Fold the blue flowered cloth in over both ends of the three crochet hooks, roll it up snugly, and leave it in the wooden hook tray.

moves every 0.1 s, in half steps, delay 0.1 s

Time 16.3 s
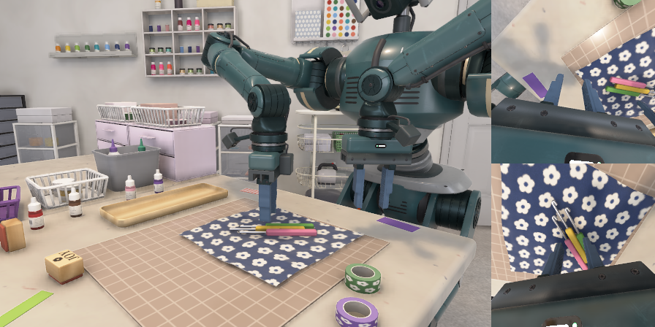C512 R510557403500600500533500594036e486474468 L559551398500600500400500504036e608459353

R464498499500534500500 L469514511
R463498501500534500500 L477512508500498500500
R463498501500536500500 L483510507
R464498499500536500500 L491506504
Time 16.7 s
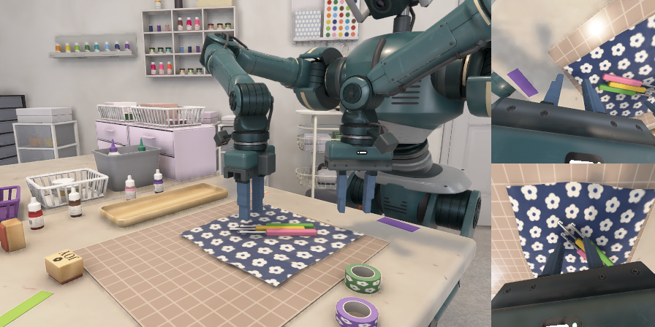C512 R502556403500600500557500582036e485474470 L553554401500600500400500503036e600461355

R464498499500534500500
R463498501500534500500
R463498501500534500500e500492504
R466498500500534500500e500492504
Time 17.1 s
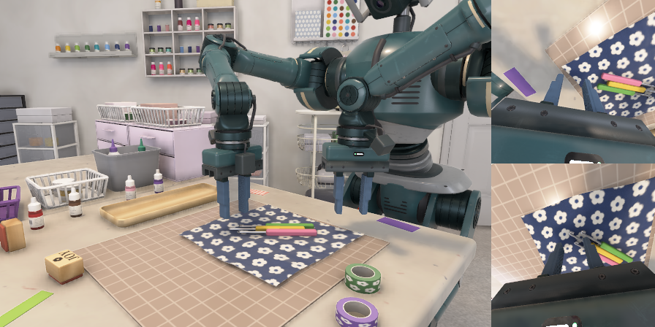C512 R494556403501600500577499564036e483474472 L552555401500600500400500503036e598462356

R464498499499536502500
R463498501502536501500
R463498501502534501500
R464498499500534500500
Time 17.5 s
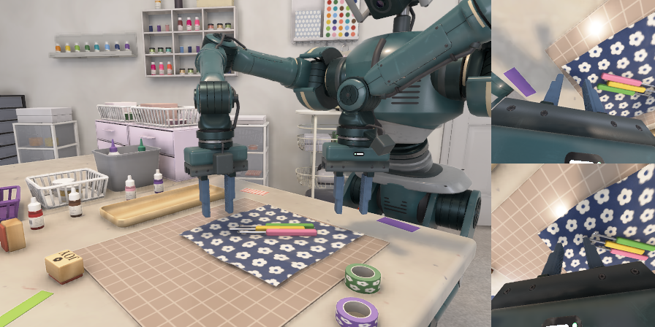C512 R486555403500600500591500540036e483473473 L552555401500600500400500503036e598462356

R464498499500536500500
R463498501500536500500
R464498499499534502500
R464498499499532502500
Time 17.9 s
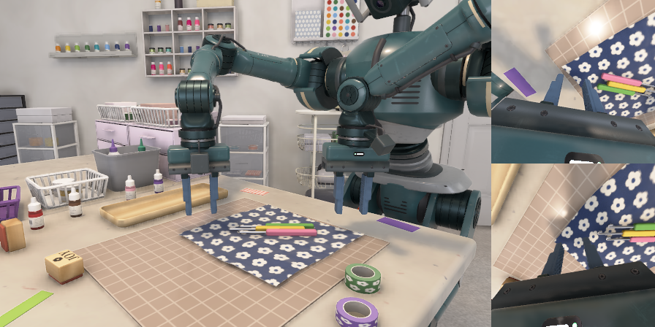C512 R478555403500600500599500514036e483474474 L552555401500600500400500503036e598462356

R469498499500530500500
R482500499500518500500
hold
R500500500
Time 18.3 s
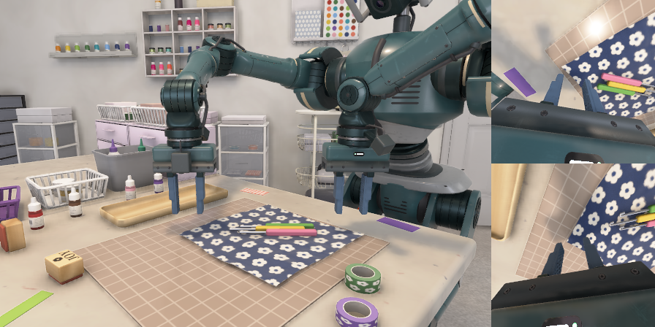C512 R473554403500600500600500497036e483475473 L552555401500600500400500503036e598462356

hold
R500504500 L501502498
R498522495 L509520496
R499540488 L517540493
R499542488 L513542493
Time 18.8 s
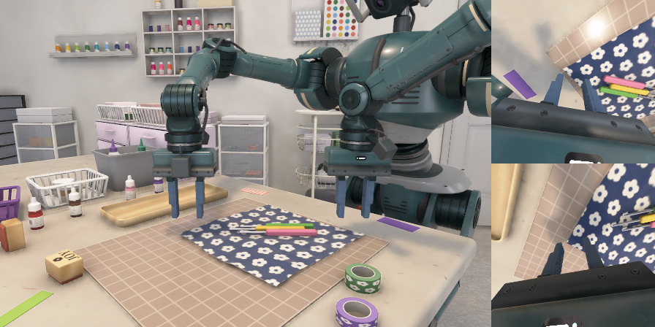C512 R473558402500600500600500497036e483476473 L553558400500600500400500503036e599463355

R498534495 L508536498
R499528497 L503530499
R500526500 L501526498
R500516500 L500514500
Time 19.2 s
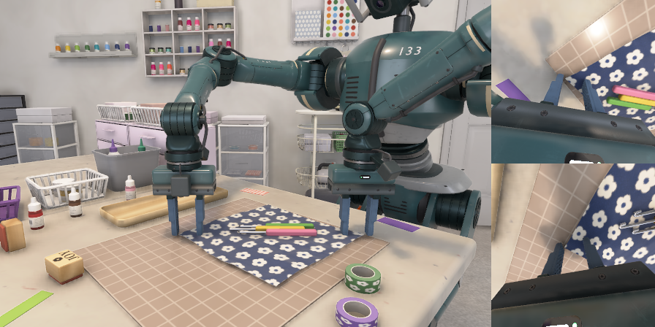C512 R473565401500600500600500497036e484481470 L555566399500600500400500503036e597468354

hold
L500508500
hold
R502512501503500499494 L500508500501500498495
R504510502 L497506501
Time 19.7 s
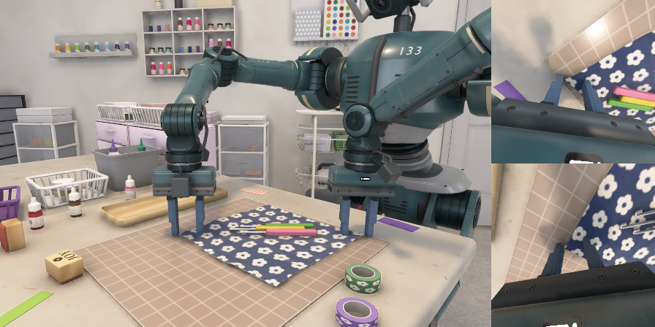C512 R473565401500600499600500497036e484482470 L555566400499600499400499503035e597468354

R506508501500500500490 L496504500501500498492
R506508501 L496504500
R506508501500500500492 L496504500501500498494
R508508502 L493504501
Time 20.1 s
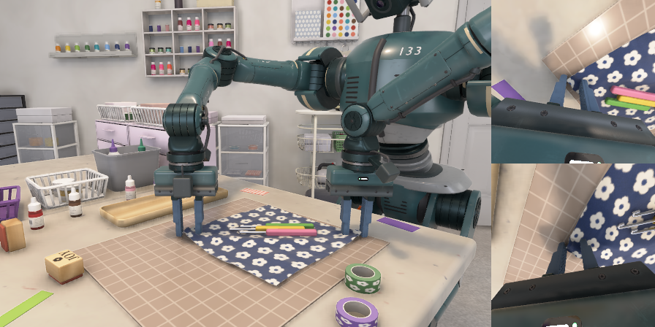C512 R474565401500600499600500497023e484482470 L554566399499600500400499503020e597468354

R505508503502500501493 L495504502501500498494
R508508502 L493504501
R505508503501502498496 L496504500499500497496
R506508501501500498500 L493504501
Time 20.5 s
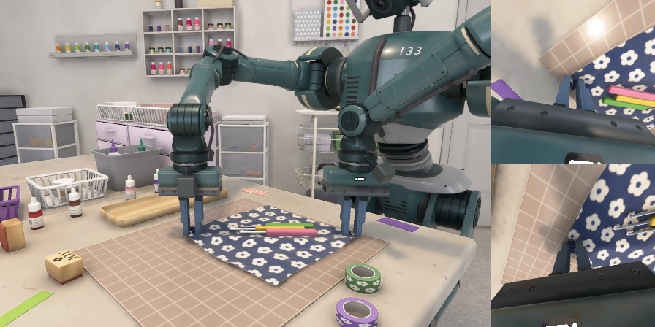C512 R475565401500600500600500497009e484481469 L552566400499600500400499503009e596469355

R506508501 L493504501501500498495
R508508502502500501495 L494504499
R508508502 L496504500
R506508501
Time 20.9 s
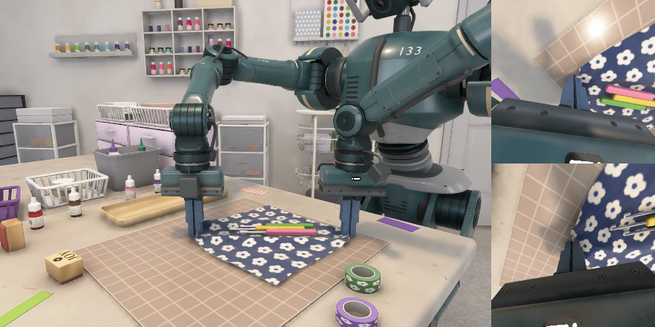C512 R476565401500600500600500497002e484481469 L551566400500600500400500503002e595469355

hold
hold
hold
R514482503495498488500 L490482501499500506500
R529460504491496479500 L478460502501500512500
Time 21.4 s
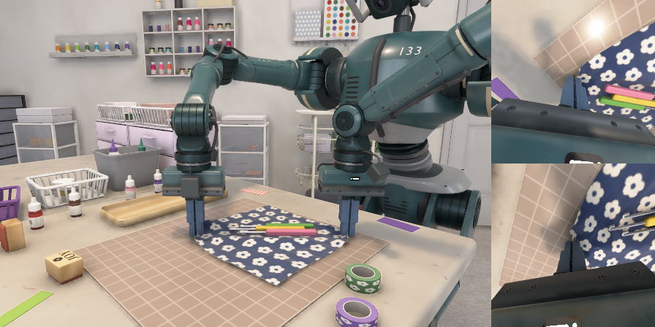C512 R477565401499600500600501497002e484481469 L551566400500600500400500503002e594469355

R536452506486496475500e485484540 L466452504500500521500e518468501
R540462506485496469500 L458460507502500526500
R542474507484496466500 L452472508503500529500
R543484505484494466500 L451482507500500530500
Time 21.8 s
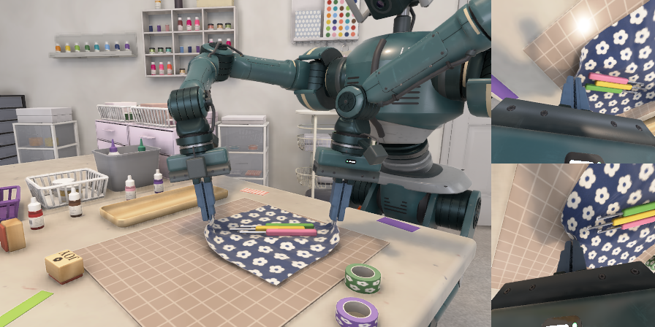C512 R484556402518598491598482501002e481479478 L544557401486599500401486503002e597464356

R543490505484494466500 L452492506500500530500
R543496505484496466500 L453502507502500530500e498530492
R545506506484496466500 L453514507501500528500e498556483
R542514507485494469500 L458524507502500526500e499574481
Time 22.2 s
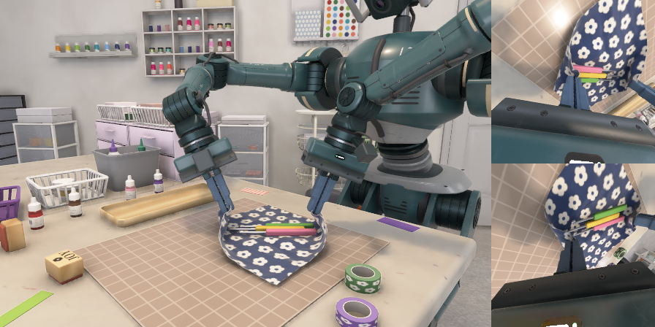C512 R494554403543588480590458508002e478485486 L533555402464593501407464503002e598466355

R534524505486496475500 L469530503500500521500e502576483
R525530504490498481500 L482530499500500513500e508566486
R514520503495498488500 L491518500e503538495
R504506500 Le501510498
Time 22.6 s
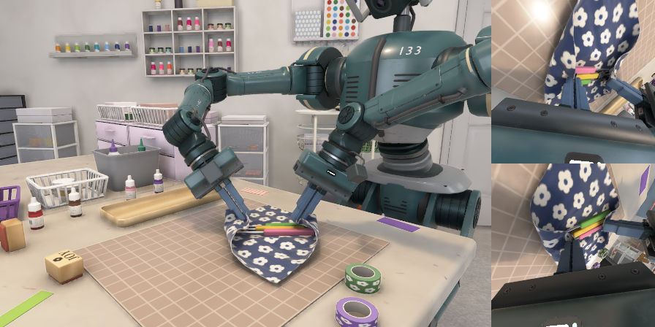C512 R502559404559576474580443516002e477494490 L526561403451587502413451503002e598482351

L500504500
hold
L500502500501500498511
L494502499505496496500
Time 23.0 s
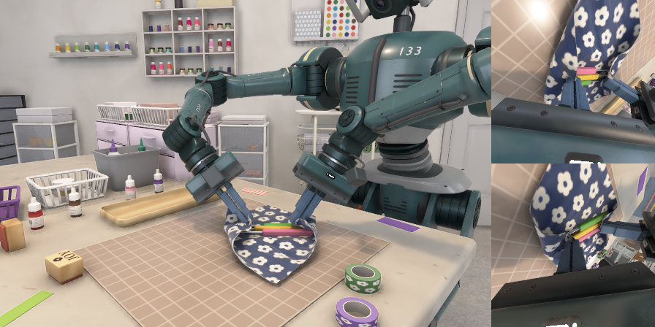C512 R502559404561575473579441517002e477495490 L526561403450586502414450503002e598483351

L489500499507494492522
L489500499508494489500
L489500499510492490519
L490500497510492490500
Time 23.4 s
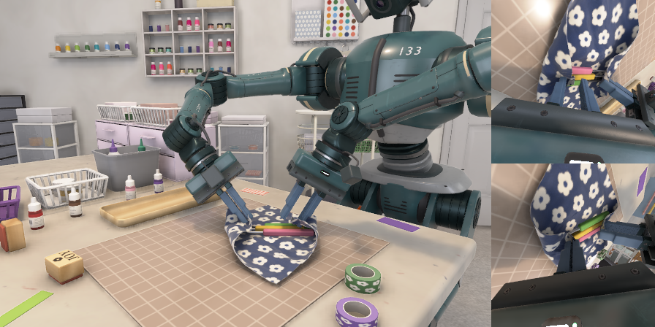C512 R502559404561575473579441517002e477495490 L523560403453588504412453497026e597482352

L490502497510492490519
L488502498512492491500
L488502496512492491519
L488502496512492491500
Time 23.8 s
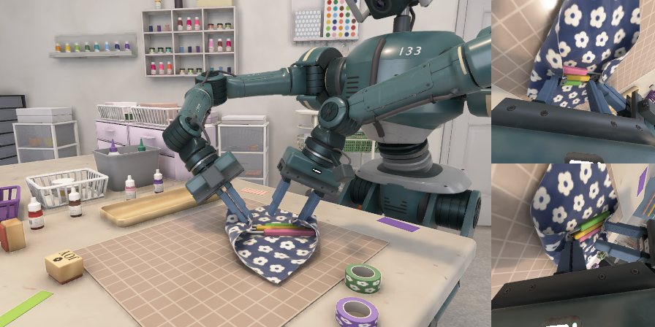C512 R502559404561575473579441517002e477495490 L520559402459591508409460488052e596481352

L490504497512492491519
L488504496511492492500e494500503
L488504496513492493519
L487504495513496493500
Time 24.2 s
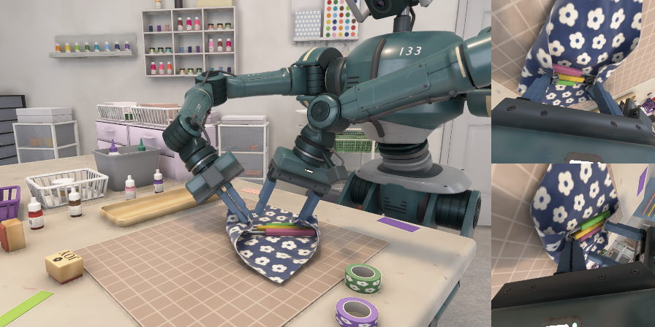C512 R502559404561575473579441517002e477495490 L517558401464592513408467480079e594482353

L487506495512500491518
L486510497513502484500
L486516497517502477500
L489520499514502474500
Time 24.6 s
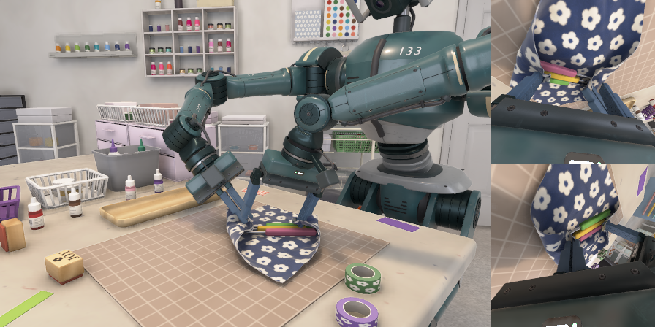C512 R502559404561575473579441517002e477495490 L514559400472594521406477475105e593485354

R500500500500500500510 L496520500510500473500
R504498502 L499520502508500473500
R508494502500500500510 L499518502507500474500
R503486504 L501512503504500484500
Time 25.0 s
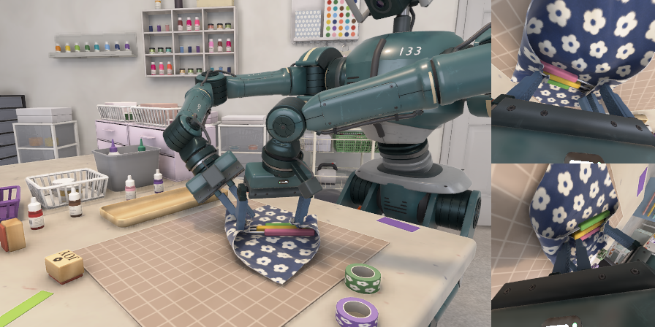C512 R503559404561575473579441517012e477495490 L513562400492595530403500474105e585490358

R491480509499498502500
R474472522499488506500 L501504503500502500500
R463466535496478512500
R460468540494472515500
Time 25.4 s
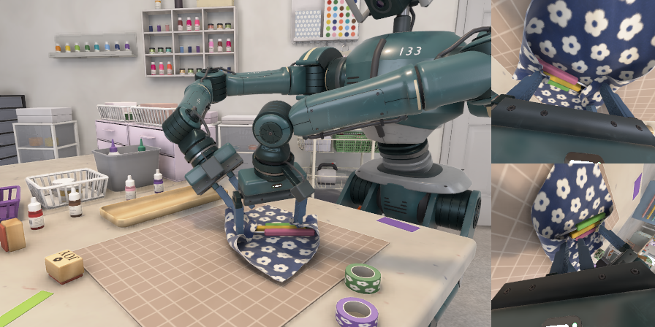C512 R500555407560576475580443520018e476492492 L513563400500595532404508475105e582491361

R468474542496470516518
R479482539496468516500
R485492537496468516500
R490498535494470515500
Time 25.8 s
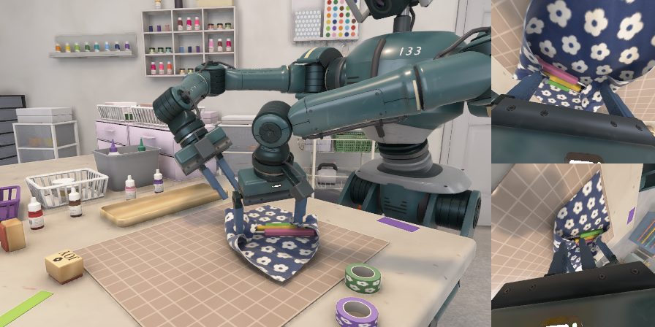C512 R493549416555582485579454540026e476488496 L513563400500595532404508475105e582491361

R495500534494470515500e499484518
R498500533495468518500e500480516
R498502533495468518500
R498502533496470516500
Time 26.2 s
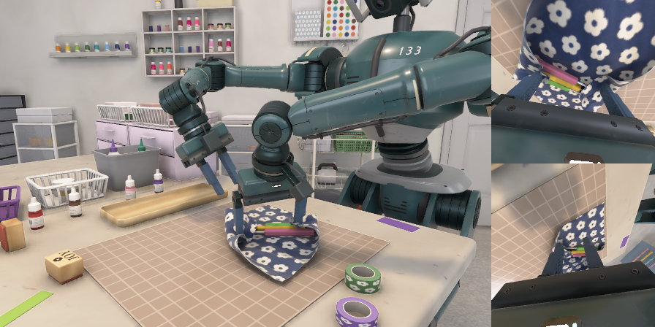C512 R492548424546588494572466560036e476485500 L513563400500595532404508475105e582491361

R502502530494470515500 L499504502
R505504528494470515500
R509504525496470516500
R513504523496470516500
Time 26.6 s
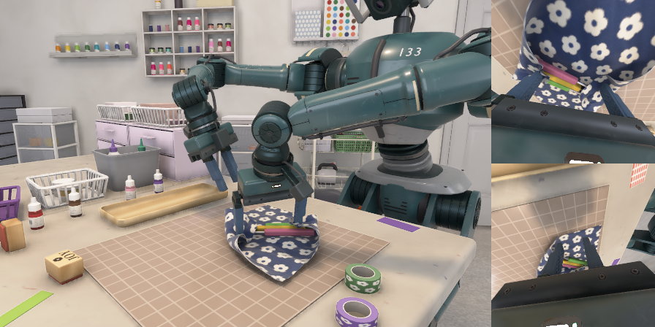C512 R493549431536593499560477577036e476483504 L513563400500595532404509475105e582491361

R516506520493470517500
R523508517493470517500
R526508514496470516500
R530508512496470516500
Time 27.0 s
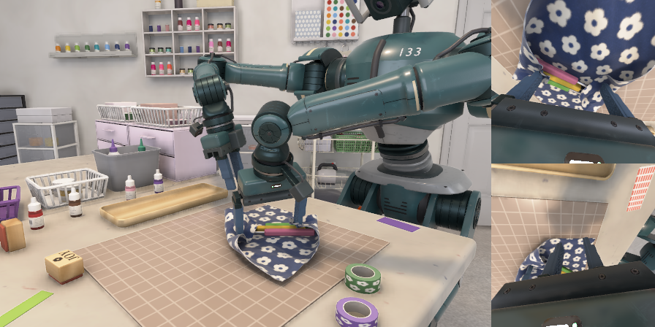C512 R496550435523597502543488590036e476482507 L513563400500595532404509475105e582491361

R535510510494470515500e501490489
R538510509494470515500
R537510507494470515500
R537510507496470516500
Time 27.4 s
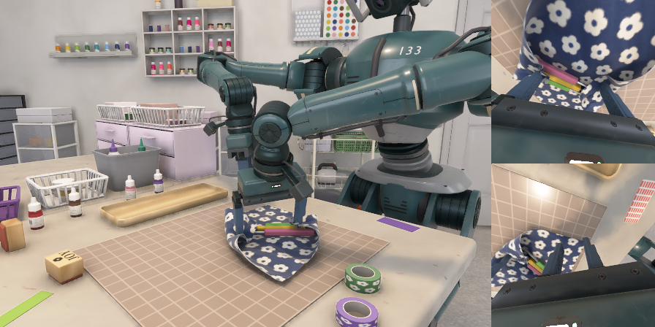C512 R504552437510599502522496598036e476480506 L513563400500595532404509475105e582491361

R533508506495474513500
R519504503496484507500
R506502501
hold
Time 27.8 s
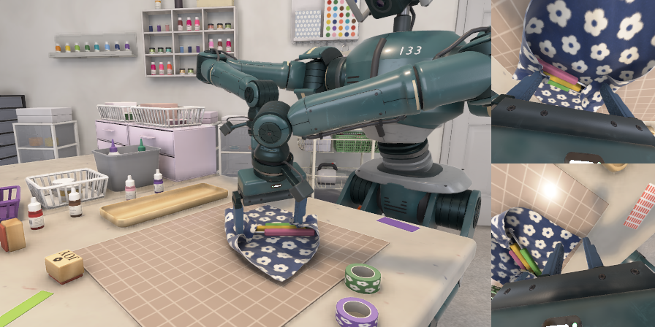C512 R510554439500600500503500600036e476479503 L513563400500595532404509475105e582491361

hold
R508522502
R513542505
R512540504
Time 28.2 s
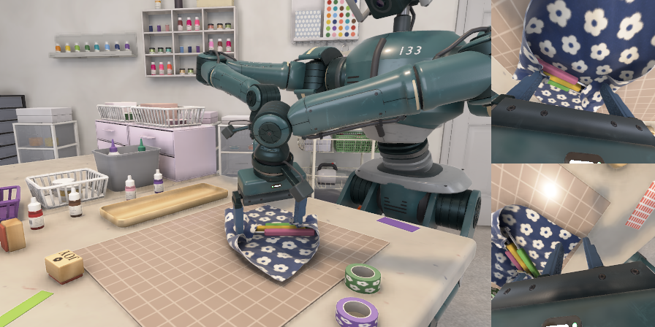C512 R512557439501600500503500600036e476480502 L513563400500595531404509475105e582491361

R506532501
R503530499
R500526500500500500494e501504489
R499516497e501498489
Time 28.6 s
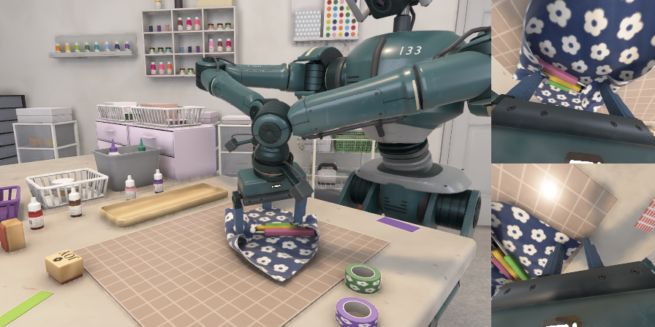C512 R513565439501600500503500600036e476485500 L513563400500595531404509475105e582491361

R498504495500500500488e501504494
R498504495502500501500e500502491
R500504496502500501494e500502491
R498504495
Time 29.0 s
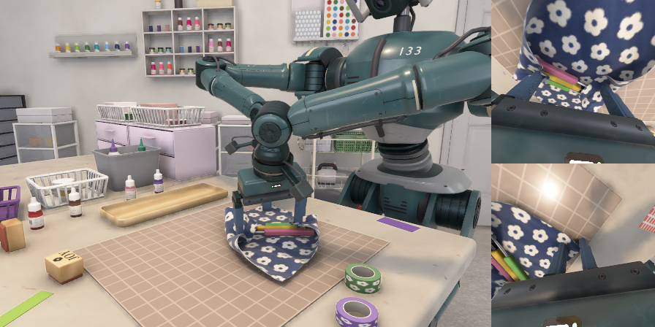C512 R513565438500600500503500600020e476484498 L513563400500595531404508475105e582491361

R500504496500500500494
R499504493
R498504495503500499496
R499504493
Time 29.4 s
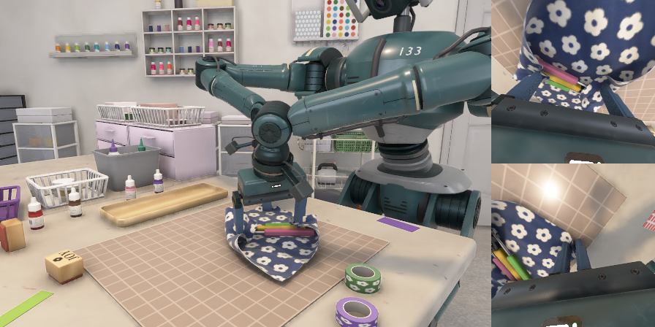C512 R513565437500600499503501600008e476485497 L513563400500595531404509475105e582491361

R498504495500500500495
R499504493
hold
R500504496
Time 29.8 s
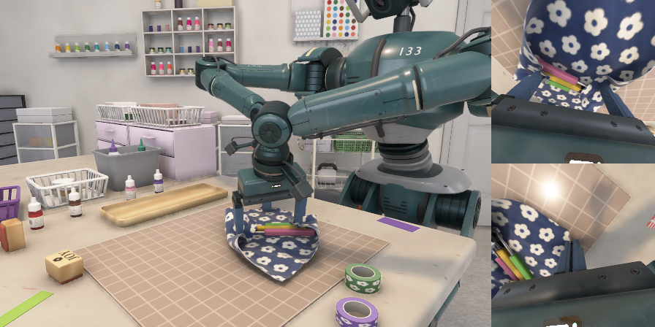C512 R513565435500600499503501600002e476485496 L513563400500595531404508475105e582491361

hold
hold
hold
R500484496
R499464488
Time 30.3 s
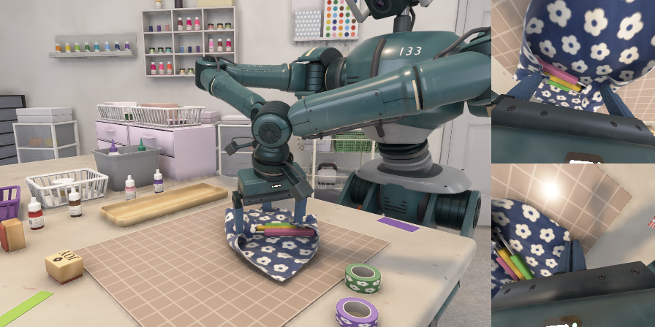C512 R513565435500600500503500600002e476485495 L513563400500595531404508475105e582491361

R499448481498500499500
R499444472496500500500
R499446463494500499500
R499452456493500501500 L501500498501500503490
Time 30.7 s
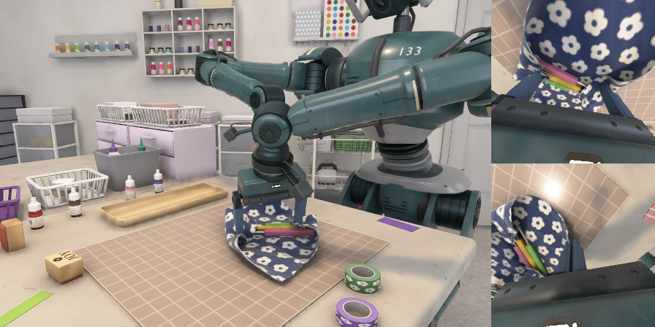C512 R513555431500600498503502600002e476480495 L513563400500595531404509475105e582491361

R498460449493500501500 L499478481501504503490
R499468443491500500500e509482466 L499458461498510504490
R499474438491500500500 L496462448496520507490
R498480436490500501500 L497480442493528508460
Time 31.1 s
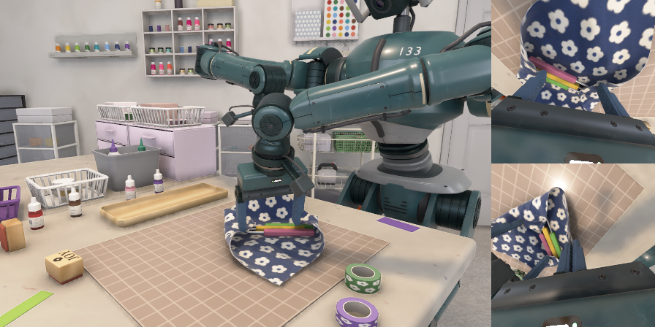C512 R513546420500600492503508600002e478476489 L513559395500595531403507478093e584489360

R499492434488500501500 L498490440493530508460
R499502434488500501500 L497492442493532508460
R499512434488500501500 L497492442493532508500
R498520436488500501500 L497492442493532508500
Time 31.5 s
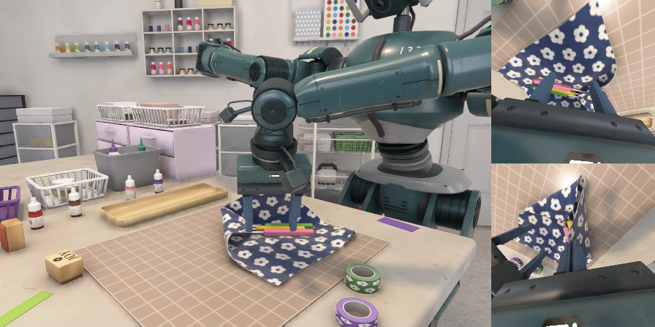C512 R512543405500599485503515599002e480476480 L512555382501596527400501501059e585488359

R499530443491500500500 L497492442493532508500
R498536449491500500500 L497492442493530508500
R499540459493500501500 L496494441493530508500
R500540470495500502500 L496494444493532508500
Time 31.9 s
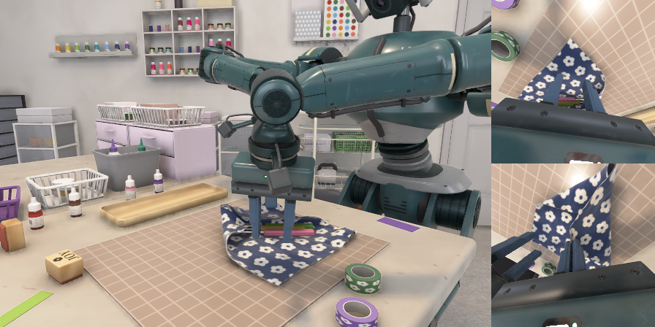C512 R512550392500598478503522598002e483481472 L512553369501597522403496525037e585488358

R500536479496500500500 L497494446493530508500
R499534486496500500500 L498494453494526506500
R499532490 L499496472496516503500
R501528494
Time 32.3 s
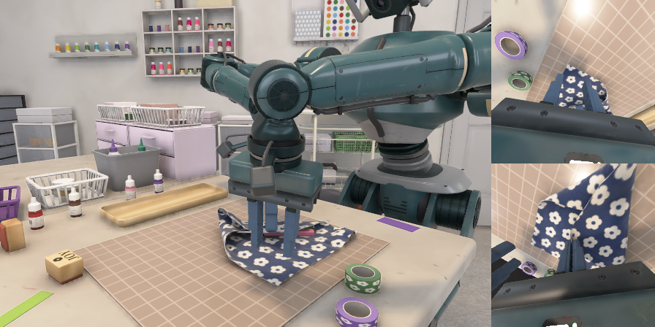C512 R512558387499597475503525597002e484486468 L511552357501598518411492546037e585488359

R502516496
hold
hold
R499498502499500486500 L527500505497490501500
